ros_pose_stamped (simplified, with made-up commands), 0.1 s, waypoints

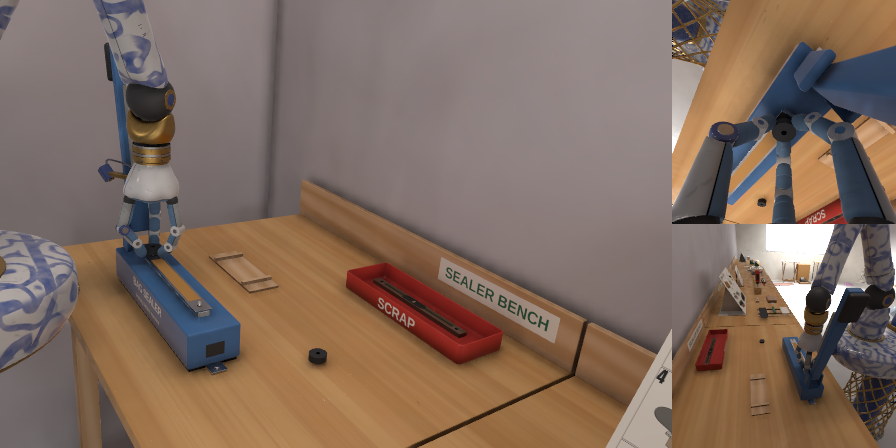R 372 115 89, -1 -1 -100, 99 10 -1, 22, tips 0 -19 146, 16 9 146, -16 9 146. Base. Camera 57 -813 490, 57 75 -33, 81 -57 9
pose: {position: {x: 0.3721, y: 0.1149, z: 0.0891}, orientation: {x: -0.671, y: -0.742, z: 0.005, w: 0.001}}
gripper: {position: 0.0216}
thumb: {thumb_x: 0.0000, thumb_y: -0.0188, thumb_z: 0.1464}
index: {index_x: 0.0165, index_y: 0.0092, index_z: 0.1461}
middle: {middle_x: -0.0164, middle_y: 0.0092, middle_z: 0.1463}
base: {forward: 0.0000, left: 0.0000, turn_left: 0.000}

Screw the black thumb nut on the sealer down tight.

pose: {position: {x: 0.3724, y: 0.1145, z: 0.0891}, orientation: {x: -0.660, y: -0.751, z: 0.005, w: 0.001}}
gripper: {position: 0.0079}
thumb: {thumb_x: 0.0000, thumb_y: -0.0183, thumb_z: 0.1459}
index: {index_x: 0.0153, index_y: 0.0089, index_z: 0.1455}
middle: {middle_x: -0.0151, middle_y: 0.0086, middle_z: 0.1458}
base: {forward: -0.0003, left: 0.0004, turn_left: 0.000}
